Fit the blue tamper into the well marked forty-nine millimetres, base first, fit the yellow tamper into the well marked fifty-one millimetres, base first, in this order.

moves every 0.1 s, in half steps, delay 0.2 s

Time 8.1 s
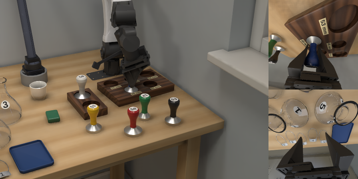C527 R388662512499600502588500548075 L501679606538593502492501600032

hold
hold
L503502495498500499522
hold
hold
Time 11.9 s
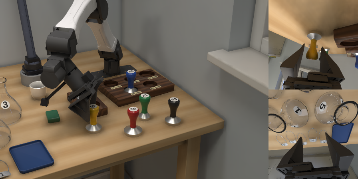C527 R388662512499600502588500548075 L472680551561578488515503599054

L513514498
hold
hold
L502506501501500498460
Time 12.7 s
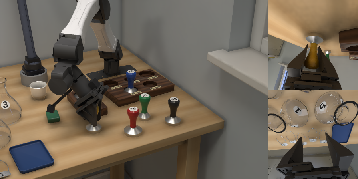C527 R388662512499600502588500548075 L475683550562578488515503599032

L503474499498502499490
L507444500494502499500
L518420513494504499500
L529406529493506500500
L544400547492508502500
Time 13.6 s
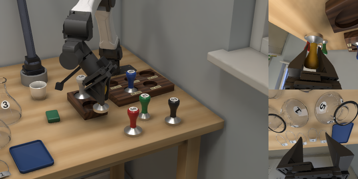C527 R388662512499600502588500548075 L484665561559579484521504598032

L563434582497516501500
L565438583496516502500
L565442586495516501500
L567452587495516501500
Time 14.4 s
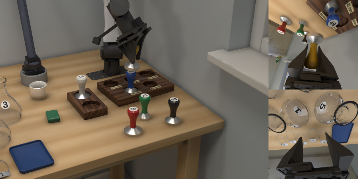C527 R388662512499600502588500548075 L508648596549583476541502591032

L556536566495514497500
L543552545495510497500
L533556527493508496500
L523552509491506495500
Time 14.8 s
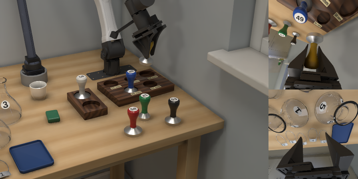C527 R388662512499600502588500548075 L518655613545585473549502587032

L515542498
L513528489492502493500
L513514489
L513502487
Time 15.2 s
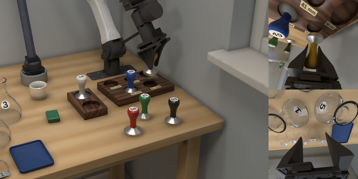C527 R388662512499600502588500548075 L520668617543586472552502586032

hold
L514488485
hold
hold
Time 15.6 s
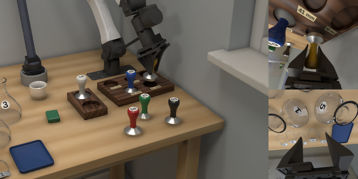C527 R388662512499600502588500548075 L520671617543586472552502586032

hold
L511490481491504495500
L511494478490506494500
L511500478488506493500
L513502482490504494500
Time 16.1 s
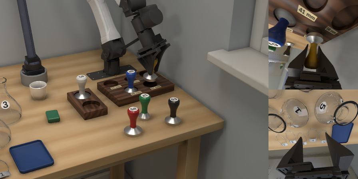C527 R388662512499600502588500548075 L520672616542586470554503584032

L512502484
L514502485492502493500
L515500483
L517496482
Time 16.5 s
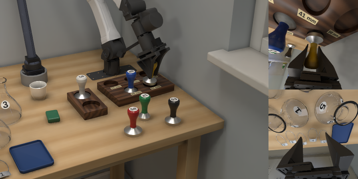C527 R388662512499600502588500548075 L520675615541585468555505583032

L519488481487500487500
L515486479481500481500
L513486482480500479500
L511488481480500479500
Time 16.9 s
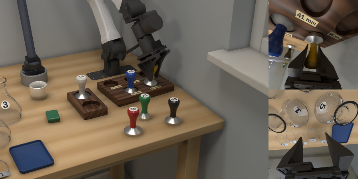C527 R388662512499600502588500548075 L520677615544583466555505583032

L508496486486500485500
L508504491491500492500
L509500489
L506496490
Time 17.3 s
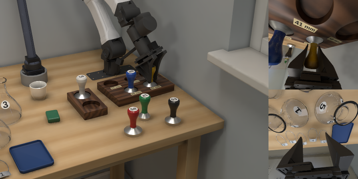C527 R388662512499600502588500548075 L520680615548579462556505583032

hold
hold
L506496490497500498522
hold
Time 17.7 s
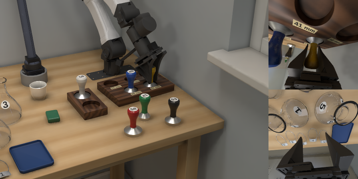C527 R388662512499600502588500548075 L520680615549578462556505583032

hold
hold
L505482491
L502466497497500498500
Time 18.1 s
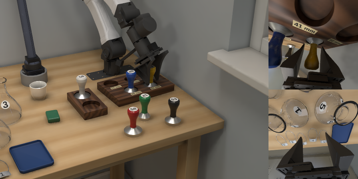C527 R388662512499600502588500548075 L520680615548579462556505583054

L500444500498500499500
L498428499500500500500
L498418499500500500521
L499418502502500501500
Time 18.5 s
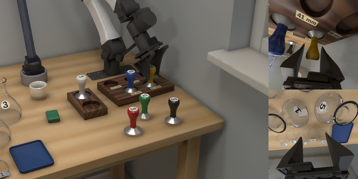C527 R388662512499600502588500548075 L520671615549578462556505583054

L499424502
L500434500502500501500
L502446501
L500456500
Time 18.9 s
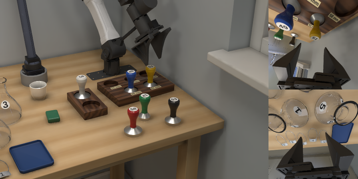C527 R388662512499600502588500548075 L520656615549579462556505583075

L500468500
hold
hold
L499498502
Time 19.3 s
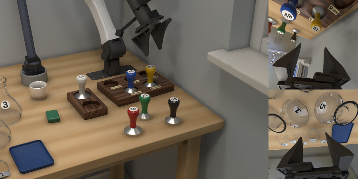C527 R388662512499600502588500548075 L520650615548579462556505583075

hold
hold
hold
hold
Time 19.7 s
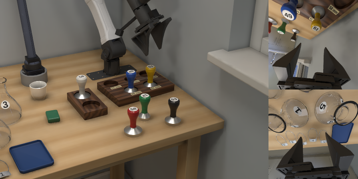C527 R388662512499600502588500548075 L519650615548579462556505583075

hold
hold
hold
hold
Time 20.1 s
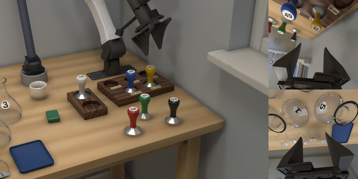C527 R388662512499600502588500548075 L519650615548579462556505583075

done
